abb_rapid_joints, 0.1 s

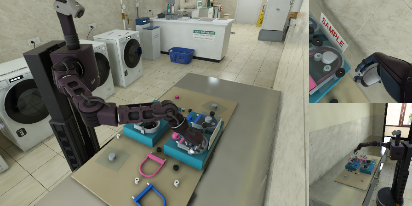R joints 78 47 -78 64 63 -56 31, 655 -336 142, 1 0 -100, 98 -18 1, 10, tips 13 27 104, 20 47 105, 5 51 105, -8 34 49, -18 33 44. Torso joints 738. Base. Camera 605 -854 691, -15 82 -55, 99 15 -5
MoveAbsJ [78.1,47.4,-77.9,63.5,62.8,-56.3,31.2], vmax, fine, tool0;
g_MoveTo 9.6;
Set_thumb [12.8,26.9,104.3];
Set_index [20.0,47.4,105.3];
Set_middle [5.1,50.7,105.4];
Set_ring [-8.3,33.9,48.9];
Set_little [-18.0,33.4,44.0];
Set_torso [738.0];
Set_base [0.0,0.0,0.0];

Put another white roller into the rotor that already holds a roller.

MoveAbsJ [79.7,48.6,-80.3,79.6,56.9,-63.6,46.7], vmax, fine, tool0;
g_MoveTo 0.0;
Set_thumb [13.8,38.6,100.7];
Set_index [18.7,41.5,103.1];
Set_middle [4.6,44.3,102.3];
Set_ring [-8.4,33.9,48.9];
Set_little [-17.8,33.8,43.7];
Set_torso [736.7];
Set_base [0.1,0.1,0.0];
